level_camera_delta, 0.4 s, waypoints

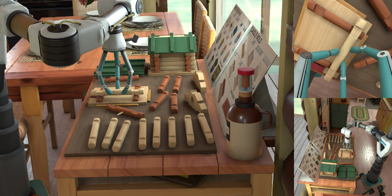R -128 561 1591, 0 100 -1, -4 -1 -100, 31, tips 0 -16 201, 22 13 200, -21 13 199. Base. Camera 620, -2 35 94, 100 4 0

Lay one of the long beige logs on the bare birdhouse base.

R499517500500500501485t500510497i501493499m500493499
